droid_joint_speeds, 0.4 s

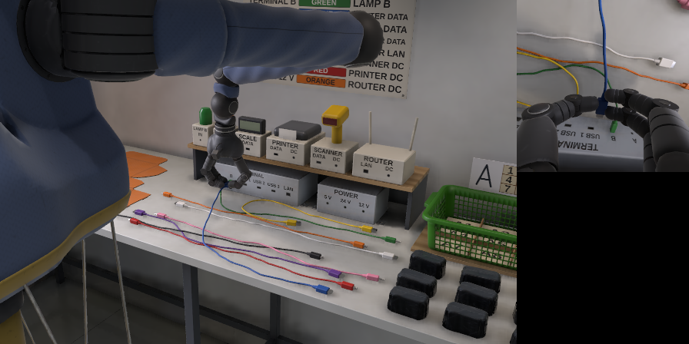R joints 86 27 -105 101 -69 -12 69, 755 -53 62, 12 6 -99, -6 100 5, 8, tips 0 -18 159, 15 12 159, -15 14 160. Torso joints 780. Base. Camera -550 -763 662, 85 39 -35, 42 -91 0

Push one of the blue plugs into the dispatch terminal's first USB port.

[-0.03, -0.05, -0.04, -0.26, 0.09, 0.05, -0.13, 1.00, 0.000, 0.000, 0.000, 0.000, 0.000, 0.000, 0.000, 0.000, 0.000, -0.002, 0.000, 0.000, 0.000]
